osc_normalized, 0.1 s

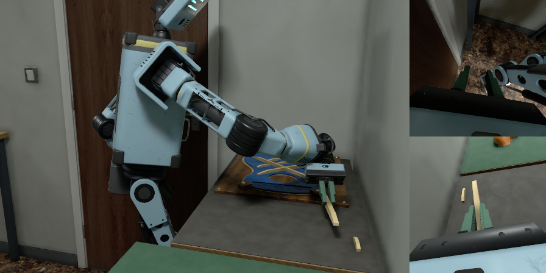R 412 -577 924, -30 -78 -55, -93 36 -1, 12. L 73 281 628, 56 -32 -76, -50 -87 -1, 36. Base. Camera -171 -1460 1360, 23 94 -24, 97 -24 0

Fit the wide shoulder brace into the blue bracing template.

[-0.005, 0.084, -0.001, 0.010, -0.011, 0.117, 1.00, 0.000, 0.000, 0.000, 0.000, 0.000, 0.000, 0.34, 0.000, 0.000, 0.000]
